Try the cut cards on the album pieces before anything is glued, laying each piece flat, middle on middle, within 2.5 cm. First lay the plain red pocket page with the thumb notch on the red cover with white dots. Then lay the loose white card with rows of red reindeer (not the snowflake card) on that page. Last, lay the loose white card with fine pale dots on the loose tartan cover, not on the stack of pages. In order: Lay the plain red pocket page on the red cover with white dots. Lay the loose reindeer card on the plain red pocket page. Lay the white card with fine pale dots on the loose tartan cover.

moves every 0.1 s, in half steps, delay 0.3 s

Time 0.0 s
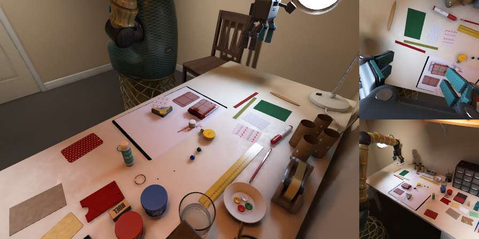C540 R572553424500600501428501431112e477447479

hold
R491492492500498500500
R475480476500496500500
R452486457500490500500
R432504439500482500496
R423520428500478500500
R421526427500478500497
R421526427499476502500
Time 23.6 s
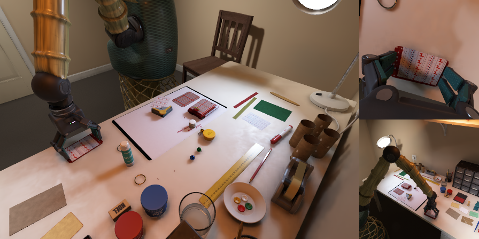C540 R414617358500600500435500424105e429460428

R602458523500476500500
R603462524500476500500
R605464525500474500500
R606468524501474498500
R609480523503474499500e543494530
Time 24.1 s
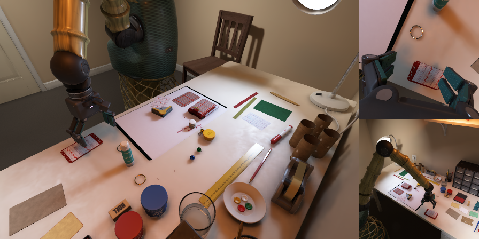C540 R435604363500600499448499415105e441452441

R609492523501474498500e548500522
R612500525501472498500e542502516
R611502524501472498500
R608506525500472500500
R610508526500472500500
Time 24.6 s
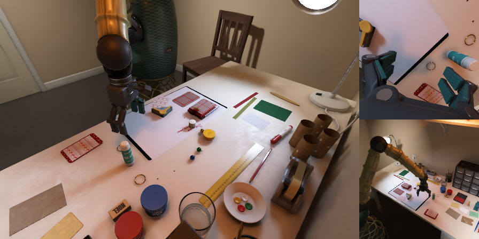C540 R464598369500600500470500405105e453450449

R612506525501470498500
R611504524501470498500
R609506523501470498500e543514507
R611506524499472497500
R610506526499472497500
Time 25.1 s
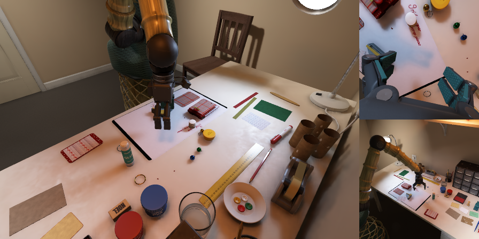C540 R493599376499600500497500400105e465453451

R608506525501472498500
R609506523500472500500
R612506525500472500500
R611504527501472498500e548524503
R608506525501472498500
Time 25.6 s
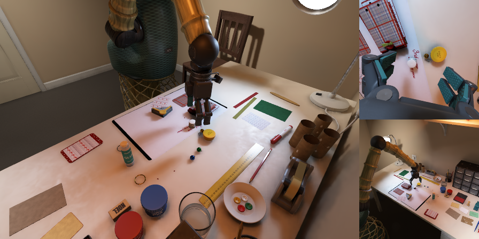C540 R522601382499600500524500403105e478458452

R608506525499474497500
R610508526499474497500
R608510525500476500500
R608514525500476500500
R606522524501476498500e555546500
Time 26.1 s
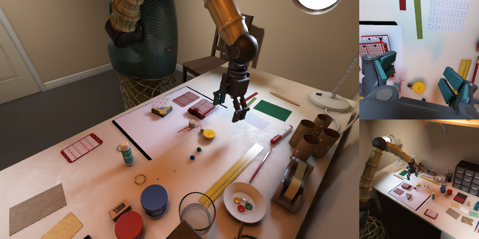C540 R552603388500600500548500412105e491466453

R599528524499480497500e555550500
R575536517499488497500e545546496
R546540511
R519528503
hold
